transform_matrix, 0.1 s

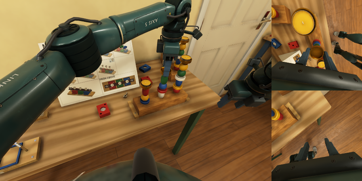R 425 -323 143, 25 0 -97, 1 -100 0, 53. L 535 -93 210, -1 -2 -100, -100 8 1, 45. Base. Camera 110 4 503, 71 4 -70, 5 -100 0
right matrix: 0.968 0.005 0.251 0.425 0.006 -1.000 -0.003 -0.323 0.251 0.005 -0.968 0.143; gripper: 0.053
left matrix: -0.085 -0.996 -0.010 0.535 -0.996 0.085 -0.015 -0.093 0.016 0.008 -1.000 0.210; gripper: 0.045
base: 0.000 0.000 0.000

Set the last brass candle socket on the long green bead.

right matrix: 0.968 0.005 0.250 0.425 0.007 -1.000 -0.004 -0.322 0.250 0.005 -0.968 0.142
left matrix: -0.495 -0.869 0.002 0.537 -0.869 0.495 -0.013 -0.092 0.010 -0.008 -1.000 0.209; gripper: 0.040
